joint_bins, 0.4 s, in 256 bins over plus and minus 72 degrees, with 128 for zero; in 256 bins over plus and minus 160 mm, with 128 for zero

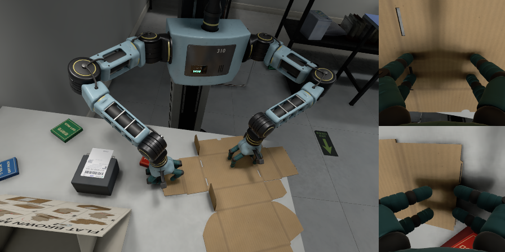R joints 95 56 -113 102 -80 62 -50, 464 -212 7, -1 24 -97, 2 -97 -24, 26, tips 19 -19 109, 19 23 111, -19 23 111, -19 -20 109. L joints 89 37 -103 106 -94 77 -19, 433 106 16, 0 -1 -100, 2 -100 1, 83, tips 18 50 131, 19 -50 131, -19 -51 131, -19 49 131. Torso joints 606. Base. Camera 854 -293 770, -62 21 -75, 20 97 11

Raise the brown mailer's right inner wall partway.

137 124 130 132 133 134 136 28 128 128 128 128 127 127 128 127 127 128 128 128 128 128 128 128 128 128 128 184 128 128 128 128 128 128 128 128 128 128 129 128 126 128 128 128
